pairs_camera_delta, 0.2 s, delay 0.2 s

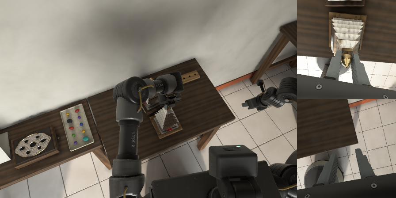R 525 24 1161, -12 15 98, 93 -32 16, 36. L 107 41 1193, 2 47 88, 96 -25 11, 21. Base. Camera 2095, -2 -47 -88

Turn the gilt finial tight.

R: position x=+0 y=+0 z=+0 | L: position x=+0 y=+0 z=+0 rotation rx=+0.8 ry=+24.0 rz=+44.6 grip=-21 | base forward=+0 left=+0 turn_left=+0.0
